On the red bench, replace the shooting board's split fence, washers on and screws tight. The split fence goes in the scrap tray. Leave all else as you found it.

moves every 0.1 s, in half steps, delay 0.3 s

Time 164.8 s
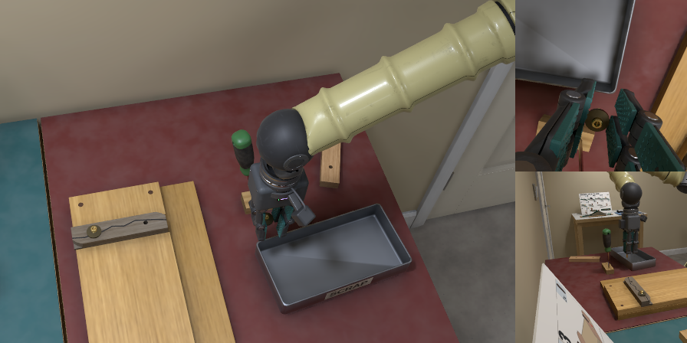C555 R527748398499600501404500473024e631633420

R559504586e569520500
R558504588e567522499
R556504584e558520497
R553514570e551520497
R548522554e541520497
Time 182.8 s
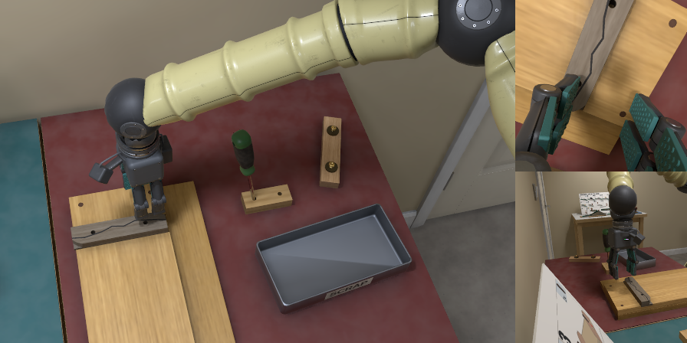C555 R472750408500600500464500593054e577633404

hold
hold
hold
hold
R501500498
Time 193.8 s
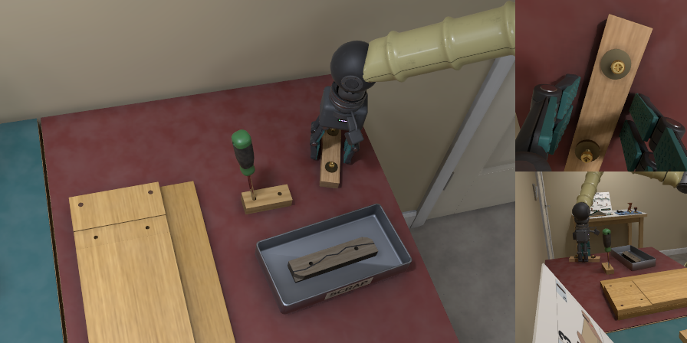C555 R560768454500600500400500509054e654641422

hold
R500498500
R498490499
R498480499
R500464497
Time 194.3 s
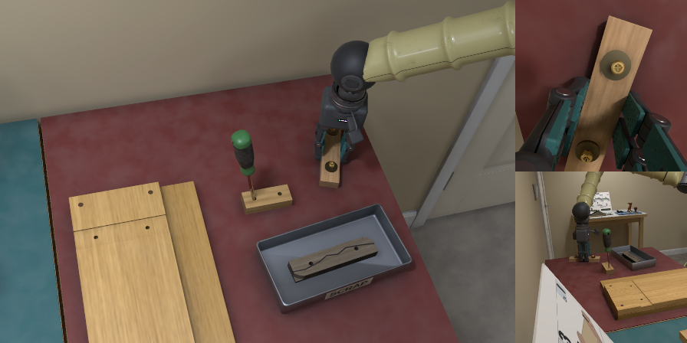C555 R560767454500600500400500509036e654641422

R500452497
R500452500
R500464500e513492495
R498480499
hold
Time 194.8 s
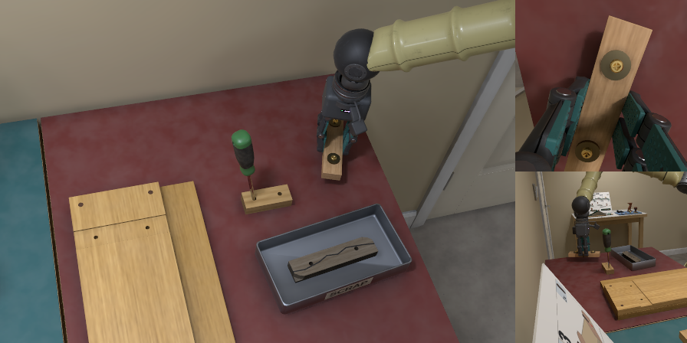C555 R560759454500600500400500509036e656637420

hold
hold
hold
hold
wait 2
R485484490500506500500
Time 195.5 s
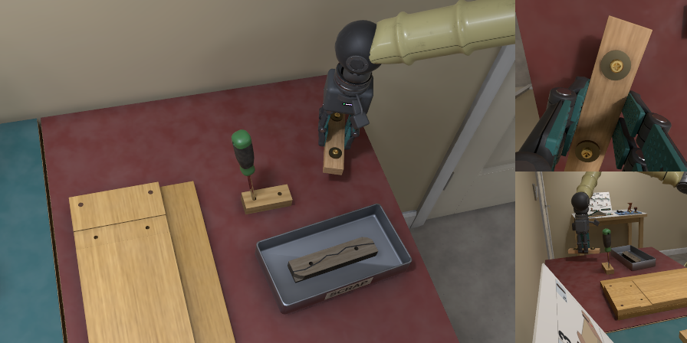C555 R560756454500600500400500509036e658636419

R466474483500514500500
R433478484500522500500
R407490490500526500500
R393496492500528500500e398496506
R391498494500528500500e400502502
R393498495502528501500e398504498
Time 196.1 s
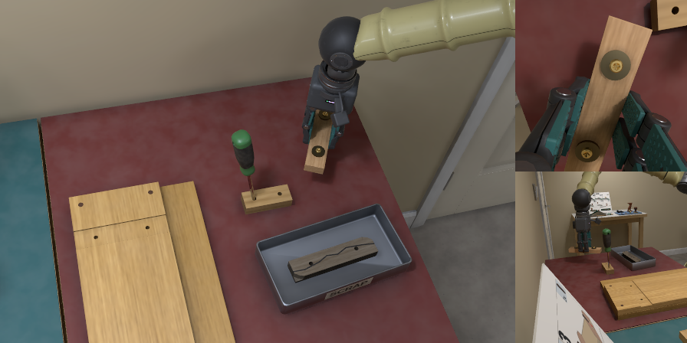C555 R552752451500600500402500519036e651633419

R393498492502528501500e401506493
R396496487500526503500
R400498482500526503500
R405496471502528501500
R415498457502528501500e422498479
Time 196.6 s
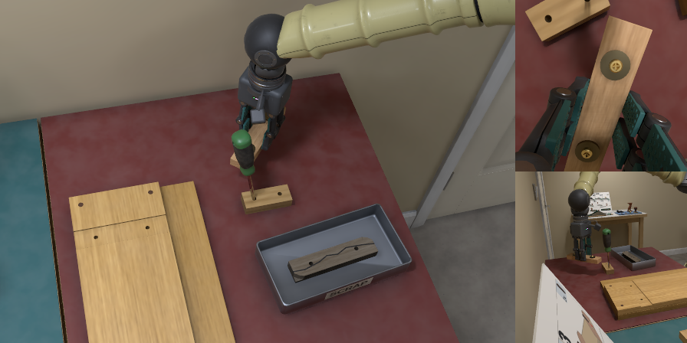C555 R520752449501600500412501547036e622633419

R427498443502528501500e435494478
R436498432500528500500
R443498418499528502500
R449498407499528502500
R453496405500528500500e447474464
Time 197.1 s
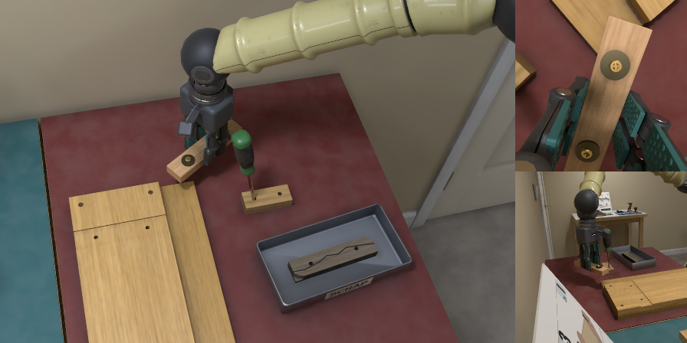C555 R496752438500600500427500569036e599633413

R454498403500528500500e446476462
R454500403500526500500e444476458
R454500403500526500500e441478455
R453502415499528502500
R453506432499528502500
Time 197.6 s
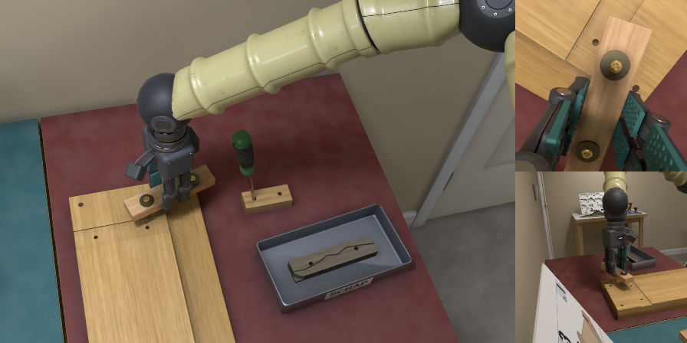C555 R483752412500600501448499586036e583626403

R458508455499522502500
R467506474500516500500
R484504488500510500500
hold
hold
